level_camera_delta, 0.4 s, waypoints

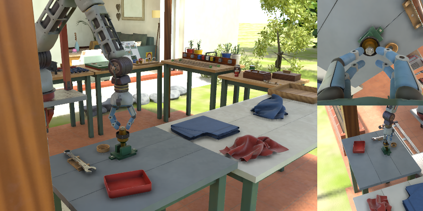R -151 457 1229, 1 100 0, -100 1 3, 27, tips 19 -21 147, 18 22 147, -18 21 146, -18 -21 147. Camera 590, 0 29 96, 100 0 0

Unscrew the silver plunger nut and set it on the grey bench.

R498500501500488500487t500507500i500493500m500493500r500509500
